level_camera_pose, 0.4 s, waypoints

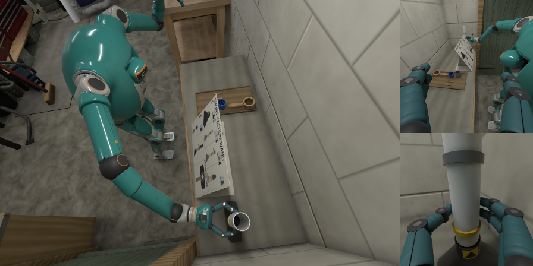R 69 765 -1, 99 -2 -13, -13 0 -99, 43, tips 0 -31 145, 12 29 146, -12 28 146. L -202 502 950, 25 32 -91, -97 11 -22, 126, tips 0 75 145, 12 -74 147, -12 -74 147. Base. Camera 1697, -8 89 44, 100 8 0
R517691250599498487487500401043t500500500i500500500m500500500 L449625488525532409403511478126t500500500i500500500m500500500 B500500500

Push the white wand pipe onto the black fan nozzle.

R517693250599498487487500401028t500534485i500473491m500473491 L449625487
